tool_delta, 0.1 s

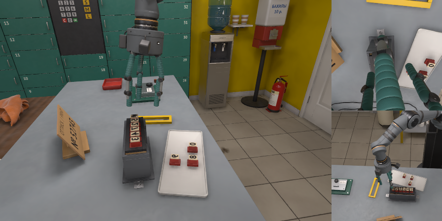R -79 247 563, -12 98 -13, 67 18 72, 77. Camera 1265, -1 45 89, 100 2 0

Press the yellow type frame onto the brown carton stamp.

R542544514508509537500
